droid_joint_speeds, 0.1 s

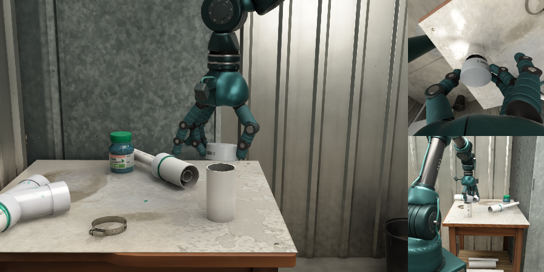R joints -30 27 100 0 52 9, 498 279 137, 0 1 -100, 93 36 0, 53, tips 0 -38 144, 35 78 145, 12 33 146, -12 34 146, -35 84 143. Camera -95 936 366, 68 -70 -23, -72 -70 1

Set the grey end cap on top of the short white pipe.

[0.00, 0.05, 0.04, 0.00, -0.10, 0.00, 0.70, 0.000, 0.000, 0.000, 0.000, 0.000, 0.000, 0.000, 0.000, 0.000, 0.000, 0.000, 0.000, 0.000, 0.000, 0.000]
